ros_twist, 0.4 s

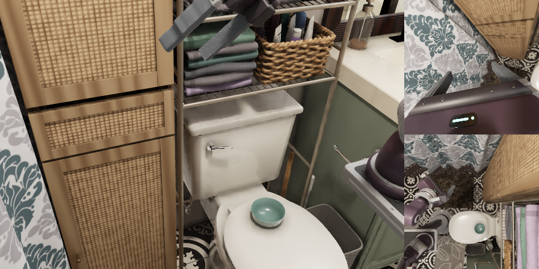R 289 367 847, 28 64 -71, 50 -73 -46, 110. Camera -257 574 1106, 74 -31 -60, -37 -93 3

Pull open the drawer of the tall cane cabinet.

twist: {linear: {x: 0.164, y: 0.087, z: -0.120}, angular: {x: 0.42, y: 0.27, z: -0.42}}
gripper: {position: 0.110}
